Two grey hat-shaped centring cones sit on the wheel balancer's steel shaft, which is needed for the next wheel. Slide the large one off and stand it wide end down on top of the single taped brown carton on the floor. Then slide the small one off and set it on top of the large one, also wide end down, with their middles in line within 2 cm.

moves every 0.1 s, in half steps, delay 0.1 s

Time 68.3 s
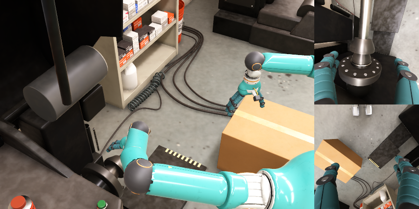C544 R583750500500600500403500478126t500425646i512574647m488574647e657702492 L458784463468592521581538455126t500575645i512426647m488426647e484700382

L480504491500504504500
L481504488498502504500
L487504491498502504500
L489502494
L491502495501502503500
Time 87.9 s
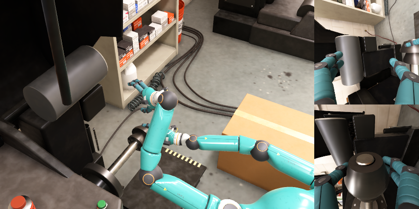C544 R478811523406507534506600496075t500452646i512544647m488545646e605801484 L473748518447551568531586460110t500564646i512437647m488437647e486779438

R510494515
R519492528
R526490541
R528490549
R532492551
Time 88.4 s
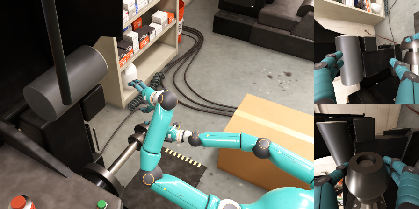C544 R482811529406508533507600496075t500454645i512546647m488546646e608800488 L473748518447551568531586460110t500564646i512437647m488437647e486779438

R532492551
R528492549
R524492540t500524496i500477497m500476497
R517486527501500503500t500521497i500474497m500473497
R509480509
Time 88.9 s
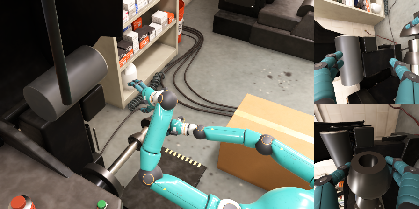C544 R488812540406508534507600496074t500458645i512549646m488550646e612802492 L472748518447551567531586460110t500564646i512437647m488437647e486779438

hold
hold
hold
R520502509501502498500
R543516518504506497500
R568524534506510494500
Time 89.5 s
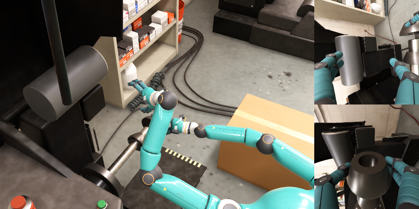C544 R491812541407508535508600498075t500458645i512549646m488550646e618802497 L472748518447551568531586460110t500564646i512437647m488437647e486779438

R582524537506510492500
R592522540508512493500
R594524541509512491500
R594526541507512490500
R594524541506512492500
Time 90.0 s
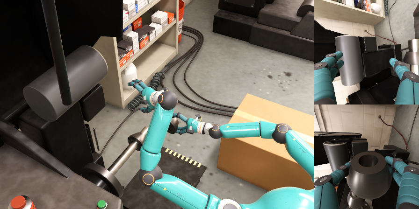C544 R515822552412513546516599504075t500458645i512549646m488550646e640799510 L472748518447551568531586460110t500564646i512437647m488437647e486779438

R594526541506512492500
R593524542509512491500
R594524541509512491500
R592524540508512493500
R592524540509512491500
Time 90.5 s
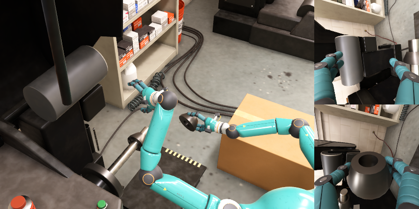C544 R539830563418517556525596508075t500458645i512549646m488550646e657800515 L473748518447551568531586460110t500564646i512437647m488437647e486779438

R593524542507514490500
R592526540506514492500
R592526540508512493500
R592526540509512491500
R591524542509512491500
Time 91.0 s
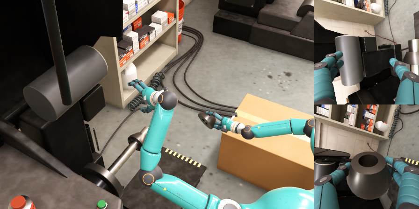C544 R567840576429519567536592513075t500458645i512549646m488550646e678803516 L473748518447551568531586460110t500564646i512437647m488437647e486779438

R590526539507512490500
R594526541507514490500e549506492
R592526540508512493500e546506490
R592526540508512493500e544512489
R594524541509514491500e542514488
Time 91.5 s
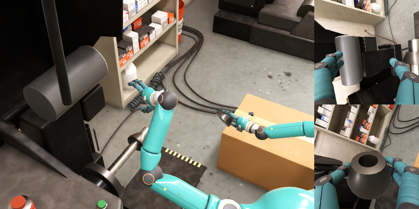C544 R591849586438520576546588515075t500458645i512549646m488550646e689805514 L473748518447551567531586460110t500564646i512437647m488437647e486779438

R593526542509512491500e541514488
R593526542509512491500
R590526539506514492500
R589526538506514492500
R585528536508512493500
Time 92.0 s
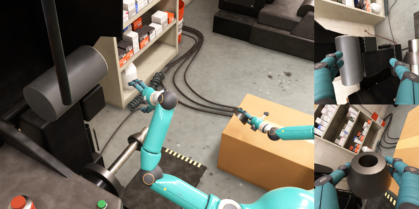C544 R617858598449519584555582515074t500458645i512549646m488550646e699810511 L473748518447551568531586460110t500564646i512437647m488437647e486779438

R579532535508510493500
R568536529506510494500
R546542520505508496500
R522548509505504496500e487530500
R504536502503500490500
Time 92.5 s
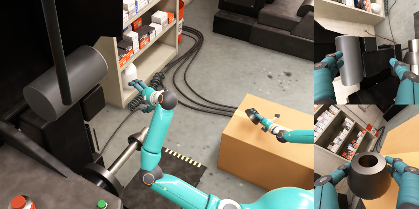C544 R637872607459517590563576515074t500458645i512549646m488550646e701820508 L473748518447551568531586460110t500564646i512437647m488437647e486779438

R496516498506500480500
R491506495508500472500i500473497m500470497
R492504498509502466500
R490508497510502464500
R488508496509500466500
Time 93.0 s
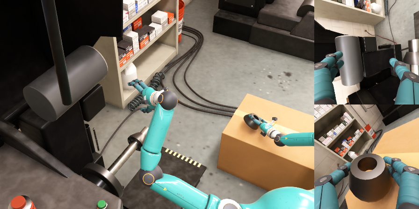C544 R636878607464520591580557519073t500458645i512546646m488550646e696819511 L473748518447551567531586460110t500564646i512437647m488437647e486779438

R488510496507500465500
R490510497508500464500
R488512496510500464500
R490512497510500464500i500477497
R488516496507500465500e463494510
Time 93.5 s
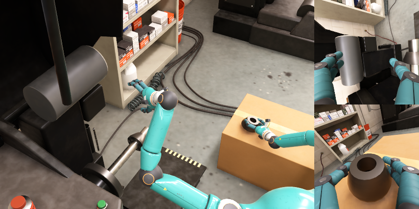C544 R633883606470524592593529522073t500456645i512544647m488548647e690819513 L473748518447551567531586460110t500564646i512437647m488437647e486779438

R491518495508502468500t500523497i500480497m500474497
R494516494506500476500
R496516495502500483500
R497522494501500489500
R497526494
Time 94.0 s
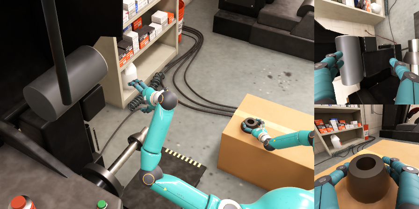C544 R631886606478525594597502523073t500455645i512543647m488546646e682819514 L473748517447551568531586460110t500564646i512437647m488437647e486779438

R498526492
R498524492
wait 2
R497512496498498499500t500512499i500490499m500488499
R498504499500500500500t500501500i500500501m500500501
R498502499t500499500i500501500m500501500
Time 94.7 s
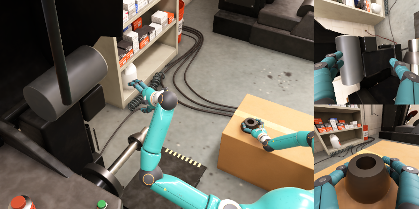C544 R631887607478523595597501522073t500455645i512543647m488545646e681820514 L473748517447551568531586460110t500564646i512437647m488437647e486779438

R498500499t500498500i500502500m500502500
R500484496t500496500i500503500m500503500
R501460489t500492500i500508500m500507500
R501436485t500491500i500511499m500509500
R495422479498498504500i500508499m500506500
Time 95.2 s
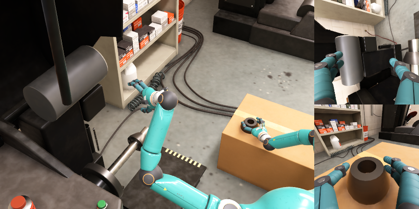C544 R631882606478523595598501522083t500449645i512548647m488550646e683816514 L473748518447551568531586460110t500564646i512437647m488437647e486779438

R473424470494496508500e524436497
R451432460489494512500i500501500e511438497
R432446453486492518500
R422454450484490521500
R418458450483490523500
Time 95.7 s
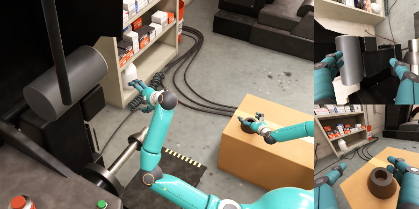C544 R621863596472528592596512526096t500443645i512556647m488556647e688800514 L473748518447551568531586460110t500564646i512437647m488437647e486779438

R416458449483490523500
R416460449483490523500
R417462447484490521500
R418460445484490521500
R420460446482490522500e472478501
